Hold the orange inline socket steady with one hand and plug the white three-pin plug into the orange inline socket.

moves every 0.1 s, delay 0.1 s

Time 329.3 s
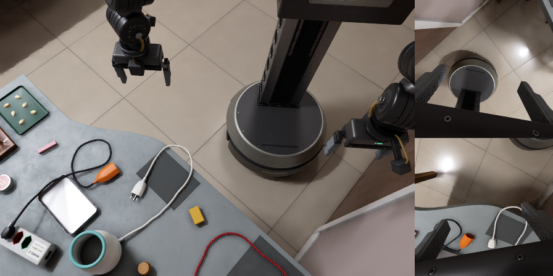C565 R460680376500600500600500494110e444588431 L589673322500600500400500506110e633569360

hold
R500501500 L500501500
R500506500e500506500 L500506500e500506500
R500512500e500512500 L500512500e500512500
R500518500e500518500 L500518500e500518500
R500522500e500521500 L500522500e500521499
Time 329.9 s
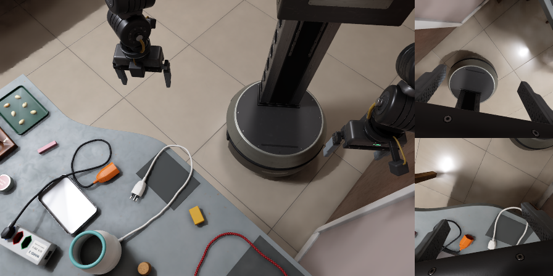C565 R460682376500600500600500494110e444591431 L589675322500600500400500506110e633572359

R500526500e499524499 L500526500e500524499
R500525500e499524499 L501525500e500524499
R501523500e500523500 L501523500e500523500
R501522500e500523500 L500523500e500523500
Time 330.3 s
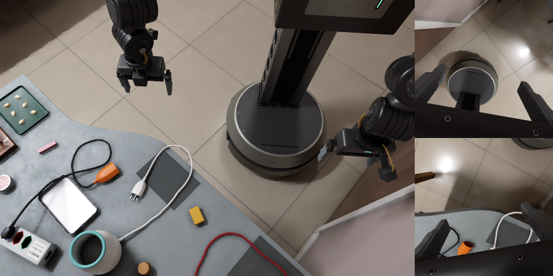C565 R460691376500600500600500494110e444600430 L589685322500600500400500506110e633581359

R500522500e500523500 L500523500e500523500
R500522500e500523500 L500523500e500522500
R500521500e500521501 L500521500e500521501
R501521501e500521501 L500521501e500521500
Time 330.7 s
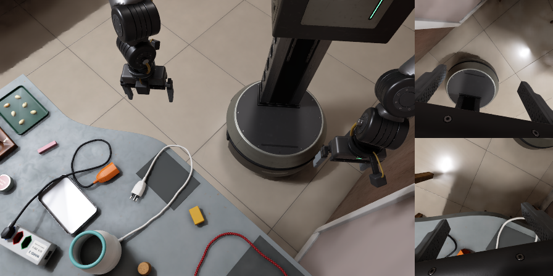C565 R460702376500600500600500494110e444609430 L589696322500600500400500506110e632591359

R500521500e500521500 L501521501e501521500
R500522500e500522500 L501522500e501522500
R500522500e500523500 L500522500e500523500
R500522500e500522500 L500522500e500522500
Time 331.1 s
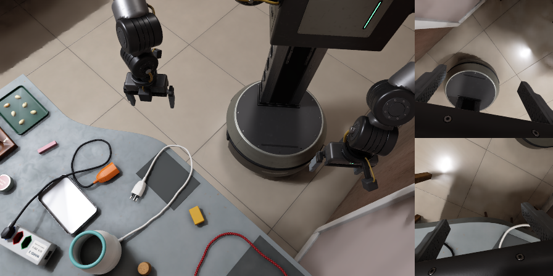C565 R460711376500600500600500494110e444618430 L589705322500600500400500506110e633600359

R500522500e500522500 L500522500e500522500
R500521500e500521500 L500521500e500521500
R501520500e500521500 L500520500e500521500
R501518500e500520501 L501518500e500519501
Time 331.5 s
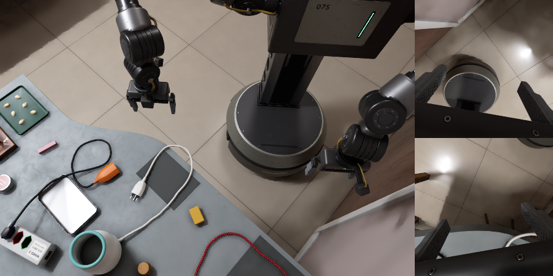C565 R460720376500600500600500494110e444627430 L589714322500600500400500506110e633609359

R500514501e501518502 L501515500e501517503
R500509500e501511502 L500509500e501512502
hold
hold
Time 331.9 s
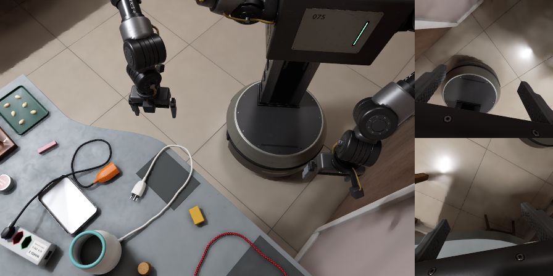C565 R460726376500600500600500494110e444635431 L589720322500600500400500506110e633616360

hold
hold
hold
R497498495500493500460 L491498504503496502460
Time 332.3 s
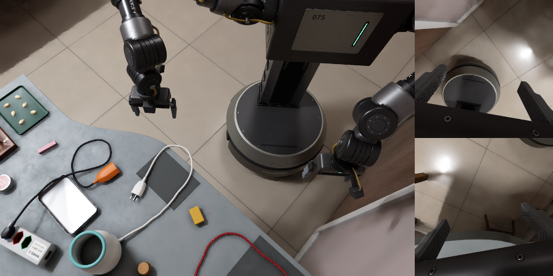C565 R460726376500600500600500494110e444634431 L589720322500600500400500506110e633616360

R493496490500484500460 L481494508506492505460
R488494484500476500460 L470491512509488507460
R485494480500471500461 L463489515511486509460
R484492477500467500500 L457487517513483510460
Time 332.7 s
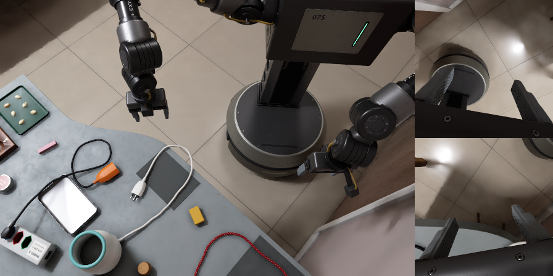C565 R457724371500600500598500519076e446632428 L580717325492599509400493494082e633618358

R484492477500466500500 L455486517514482511470
R484492477499466500500 L453486517514482511500
R484492477499467500500 L452485517514482511500
R483492477499466501500 L452484518515481511500
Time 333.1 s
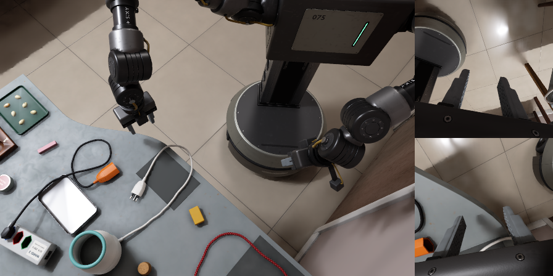C565 R450721362501600500579499562058e450627420 L561711332474594523407482467044e634624354

R483492477500466501500 L452484517515481512500
R484492477500466500500 L453484516514482512500
R484492477500466500500 L453484516514482512500
R483493477499466500500 L452484516514481512500
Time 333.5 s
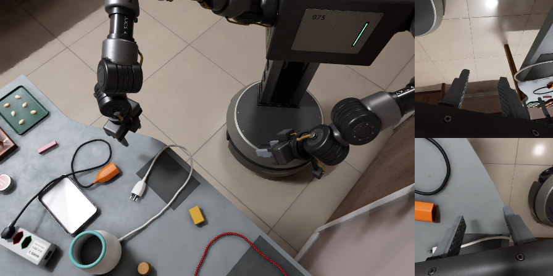C565 R444718352501600501541499591058e455623410 L541705339452582531423478440044e634633349

R483493478499467501500 L452484515514481512500
R483492478499467501500 L453483515514482511500
R484492477500466500500 L452483515514482512500
R484492477500466500500 L452483515514481512500
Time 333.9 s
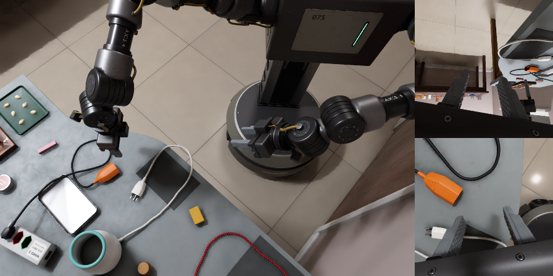C565 R437715343500600500494500600058e461621400 L522698345432567531445482418044e631643346

R483493477500466500500 L453483514514481512500
R483495478499467500500 L456484513513482511500
R485499479499469500500 L460485512512484510500
R489508485499477501500 L466488510510486508500
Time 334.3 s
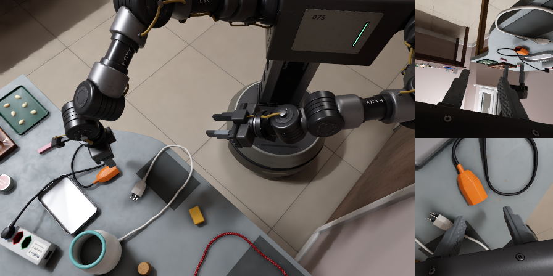C565 R430713333501600500449500586058e468623388 L503691350416549522471493405044e625654346

R493517491500487501500 L474491507508489506500
R497514496500494500500 L486495504504494504500
hold
hold
